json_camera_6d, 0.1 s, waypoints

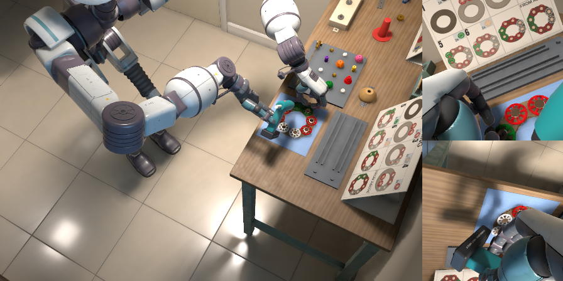R 218 -79 1517, 76 60 -26, 27 7 96, 40, tips 30 49 154, 33 96 156, 5 122 153. L 391 -140 1681, 2 60 80, -91 -33 27, 4, tips 24 -39 133, 27 -72 136, 8 -56 78. Base. Camera 1476, -8 -48 -88
{"right": {"position": [0.218, -0.079, 1.517], "rotation": [-0.591, 0.799, 0.108, 0.273, 0.073, 0.959], "gripper": 0.040, "thumb": [0.030, 0.049, 0.154], "index": [0.033, 0.096, 0.156], "middle": [0.005, 0.122, 0.153]}, "left": {"position": [0.391, -0.140, 1.681], "rotation": [-0.424, 0.726, -0.542, -0.906, -0.329, 0.267], "gripper": 0.004, "thumb": [0.024, -0.039, 0.133], "index": [0.027, -0.072, 0.136], "middle": [0.008, -0.056, 0.078]}, "base": [0.000, 0.000, 0.000]}

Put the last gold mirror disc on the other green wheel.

{"right": {"position": [0.249, -0.093, 1.534], "rotation": [-0.583, 0.805, 0.107, 0.272, 0.069, 0.960], "gripper": 0.025, "thumb": [0.034, 0.071, 0.145], "index": [0.031, 0.073, 0.151], "middle": [0.005, 0.122, 0.154]}, "left": {"position": [0.381, -0.184, 1.705], "rotation": [-0.492, 0.695, -0.525, -0.871, -0.396, 0.292], "gripper": 0.000, "thumb": [0.024, -0.044, 0.131], "index": [0.028, -0.066, 0.133], "middle": [0.008, -0.056, 0.078]}, "base": [0.001, 0.001, 0.001]}
